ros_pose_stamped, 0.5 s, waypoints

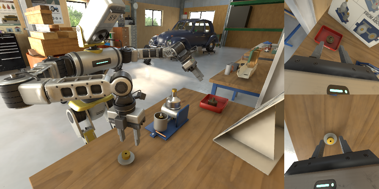R 514 -184 957, 6 5 -100, 95 31 7, 48. L 527 363 1046, 68 20 -71, 29 -96 0, 50. Base. Camera 806 -445 1317, -60 67 -43, 74 67 0
right_pose: {position: {x: 0.5137, y: -0.1843, z: 0.9566}, orientation: {x: 0.586, y: 0.809, z: 0.037, w: 0.011}}
right_gripper: {position: 0.0475}
left_pose: {position: {x: 0.5269, y: 0.3634, z: 1.0465}, orientation: {x: -0.914, y: -0.135, z: -0.378, w: 0.054}}
left_gripper: {position: 0.0501}
base: {forward: 0.0000, left: 0.0000, turn_left: 0.000}

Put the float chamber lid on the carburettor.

right_pose: {position: {x: 0.5149, y: -0.2066, z: 0.9464}, orientation: {x: 0.510, y: 0.860, z: 0.001, w: -0.001}}
